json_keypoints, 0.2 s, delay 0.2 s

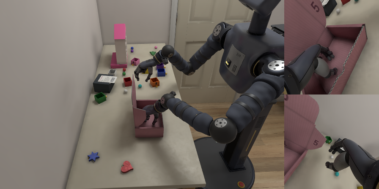R 547 -194 157, 25 8 -97, 96 -16 23, 36, tips 15 22 125, 24 72 126, 6 72 125, -10 40 66, -21 39 59. L 544 23 17, 4 3 -100, -75 66 -1, 34, tips 13 -20 124, 23 -70 125, 6 -68 124, -10 -40 63, -21 -39 57. Base. Camera 699 831 849, -11 -78 -62, -99 16 -2
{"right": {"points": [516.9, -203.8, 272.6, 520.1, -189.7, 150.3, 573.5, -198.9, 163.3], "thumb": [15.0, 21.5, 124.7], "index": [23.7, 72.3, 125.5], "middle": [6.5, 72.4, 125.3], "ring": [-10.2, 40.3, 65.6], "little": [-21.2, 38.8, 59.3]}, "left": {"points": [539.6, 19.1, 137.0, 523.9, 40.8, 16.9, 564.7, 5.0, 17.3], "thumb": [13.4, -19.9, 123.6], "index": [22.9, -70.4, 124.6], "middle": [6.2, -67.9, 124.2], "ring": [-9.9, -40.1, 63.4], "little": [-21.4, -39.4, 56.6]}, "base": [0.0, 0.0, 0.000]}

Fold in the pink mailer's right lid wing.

{"right": {"points": [554.3, -183.5, 251.4, 561.3, -167.1, 129.5, 613.3, -181.9, 143.3], "thumb": [15.1, 21.4, 124.8], "index": [24.0, 72.3, 125.7], "middle": [6.7, 72.3, 125.5], "ring": [-10.4, 40.4, 65.9], "little": [-20.8, 38.8, 59.3]}, "left": {"points": [539.7, 21.6, 116.0, 528.7, 39.3, -3.8, 558.3, 13.5, -3.9], "thumb": [15.4, -29.4, 122.7], "index": [23.2, -68.9, 124.8], "middle": [6.3, -67.4, 124.1], "ring": [-9.9, -40.1, 58.9], "little": [-20.6, -40.4, 53.8]}}
